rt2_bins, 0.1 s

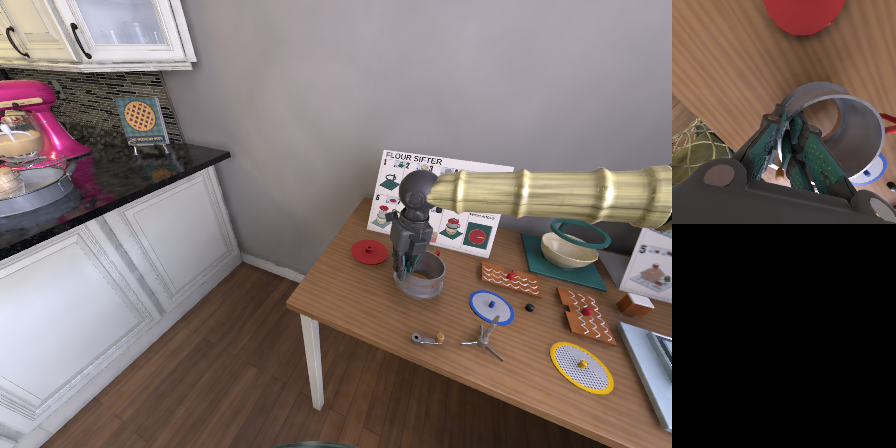R 624 54 921, 1 0 -100, 58 -82 0, 7. Base. Camera 131 34 1397, 75 32 -58, 39 -92 0

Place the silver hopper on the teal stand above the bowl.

0 128 128 133 128 128 128 254 128 128 128
